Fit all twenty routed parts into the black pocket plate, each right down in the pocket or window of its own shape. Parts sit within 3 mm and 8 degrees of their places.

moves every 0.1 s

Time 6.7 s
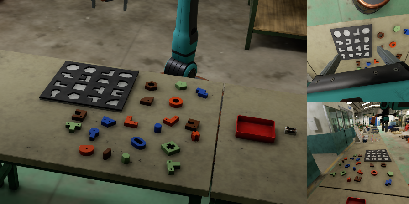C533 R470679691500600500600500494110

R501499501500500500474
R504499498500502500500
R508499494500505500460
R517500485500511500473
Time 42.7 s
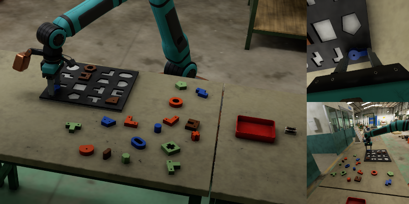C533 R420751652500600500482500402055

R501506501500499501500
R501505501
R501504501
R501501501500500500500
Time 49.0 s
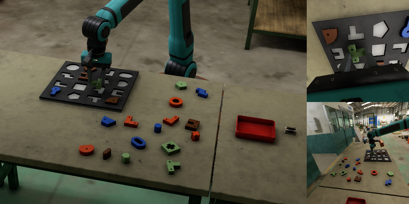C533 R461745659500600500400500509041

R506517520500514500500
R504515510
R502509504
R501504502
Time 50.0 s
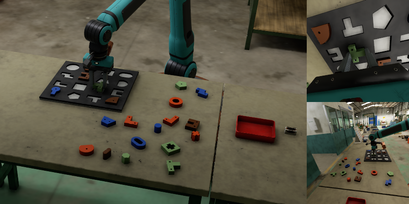C533 R462750663500600500402500518041

R501504500
R501505501
R501505501
R501506501
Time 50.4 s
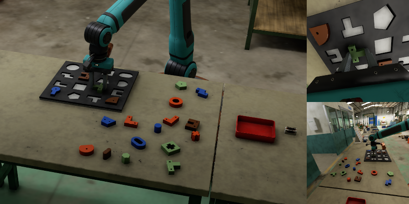C533 R462752663500600500402500518041

R501505501
hold
hold
R500500501500500500510
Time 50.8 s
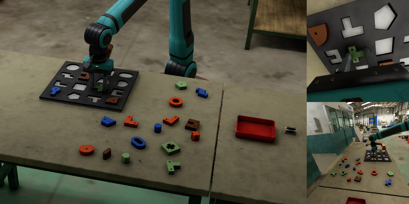C533 R462753663500600500402500518041

R500500501500500500507
hold
R501495501
R501489501
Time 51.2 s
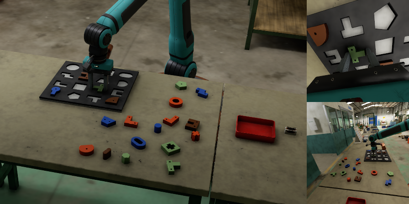C533 R462753663500600500402500518048

R505481496500496500500
R510474488500489500507
R517474477500479500500
R523479467500471500507
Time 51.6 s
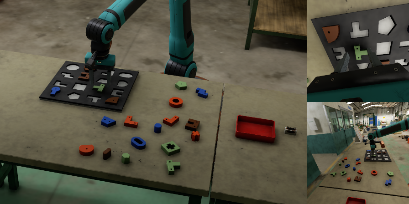C533 R465746658500600500400500504062

R528486461500465500500
R530492458500462500500
R531496457499461500500
R531498457499461500500
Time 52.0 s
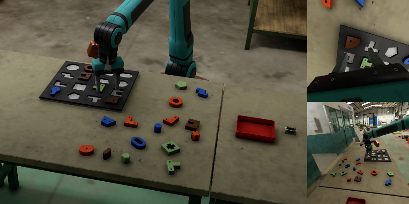C533 R474744644500600501407500463062

R531498457499461500500
R531499457499461500500
R531498457499461500500
R531499457499461500500
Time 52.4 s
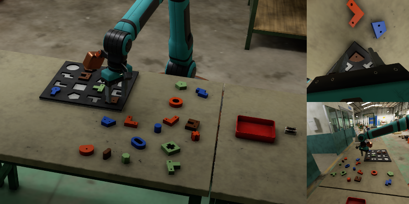C533 R483744630500600500432500427062

R530500459500463500500
R529502460500465500500
R526504465500468500500
R522507470499473500500
